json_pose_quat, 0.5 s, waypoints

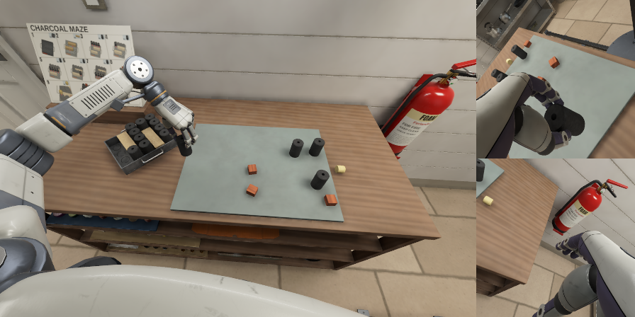R 360 -516 262, 0 0 -100, 100 0 0, 96, tips 15 -12 123, 21 106 124, 4 106 125, -13 107 122, -28 104 102. L 501 279 151, 0 0 -100, 27 96 0, 33, tips 16 -21 124, 24 -69 126, 6 -69 126, -10 -42 56, -22 -41 51. Base. Head 12 52. Camera 123 16 600, 60 13 -79, 21 -98 0
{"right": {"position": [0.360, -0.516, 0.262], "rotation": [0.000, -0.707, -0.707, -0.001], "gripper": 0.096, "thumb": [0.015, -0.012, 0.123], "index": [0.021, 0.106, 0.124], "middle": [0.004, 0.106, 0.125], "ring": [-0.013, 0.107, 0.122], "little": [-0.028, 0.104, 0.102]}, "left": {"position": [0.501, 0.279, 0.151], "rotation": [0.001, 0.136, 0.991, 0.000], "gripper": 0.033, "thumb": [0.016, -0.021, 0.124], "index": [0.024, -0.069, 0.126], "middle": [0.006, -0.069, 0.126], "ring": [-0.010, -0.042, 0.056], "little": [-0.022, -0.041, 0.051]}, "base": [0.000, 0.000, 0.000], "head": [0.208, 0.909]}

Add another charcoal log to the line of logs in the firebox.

{"right": {"rotation": [0.000, -0.707, -0.707, 0.000]}, "left": {"position": [0.462, 0.472, 0.151], "rotation": [-0.001, 0.136, 0.991, 0.001], "gripper": 0.019, "thumb": [0.017, -0.042, 0.119], "index": [0.022, -0.057, 0.123], "middle": [0.006, -0.058, 0.122], "little": [-0.021, -0.040, 0.052]}}
